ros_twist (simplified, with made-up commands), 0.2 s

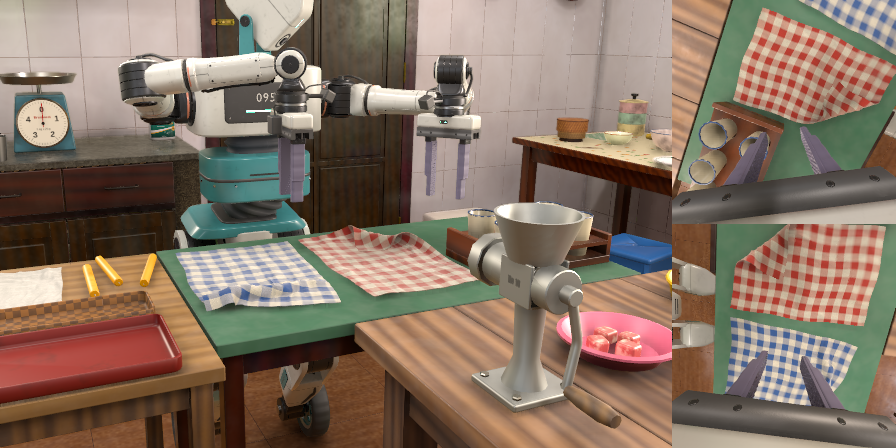R 472 -51 922, -1 -1 -100, 100 0 -1, 60. L 523 287 908, 4 -2 -100, -85 -53 -2, 60. Base. Camera 1796 -519 1240, -89 38 -26, 39 92 1

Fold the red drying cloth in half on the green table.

right_twist: {linear: {x: 0.056, y: 0.206, z: -0.115}, angular: {x: 0.00, y: 0.00, z: 0.00}}
right_gripper: {position: 0.060}
left_twist: {linear: {x: -0.057, y: -0.080, z: -0.022}, angular: {x: 0.07, y: 0.03, z: -0.96}}
left_gripper: {position: 0.060}
cmd_vel: {linear: {x: 0.000, y: 0.000}, angular: {z: 0.00}}
